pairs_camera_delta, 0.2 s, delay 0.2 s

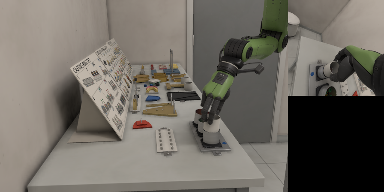R 214 64 812, -13 89 43, -63 26 -73, 42, tips 15 17 124, 24 75 125, 6 74 125, -10 42 57. Base. Camera 406, -4 -96 -28

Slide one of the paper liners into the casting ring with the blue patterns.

position x=+1 y=+2 z=+0 rotation rx=-0.9 ry=+2.8 rz=-0.4 grip=-14 thumb thumb_x=+1 thumb_y=+7 thumb_z=-1 index index_x=+0 index_y=-4 index_z=-1 middle middle_x=+0 middle_y=-3 middle_z=-1 ring ring_x=+0 ring_y=-1 ring_z=+1 | base forward=+0 left=+0 turn_left=+0.0
